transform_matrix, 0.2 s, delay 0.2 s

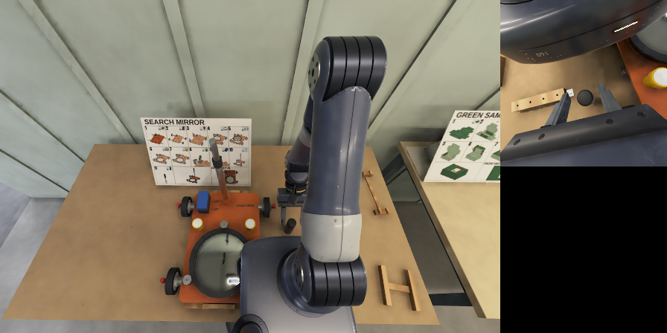R 245 5 115, -57 0 -82, 0 100 0, 53. Base. Head 0 57. Camera 11 153 828, 54 0 -84, 0 -100 0
matrix: -0.818 0.004 -0.575 0.245 0.005 1.000 -0.001 0.005 0.575 -0.003 -0.818 0.115; gripper: 0.053
base: 0.000 0.000 0.000
head: -0.001 0.996

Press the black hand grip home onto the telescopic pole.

matrix: -0.818 0.007 -0.575 0.246 0.006 1.000 0.003 0.005 0.575 -0.001 -0.818 0.080
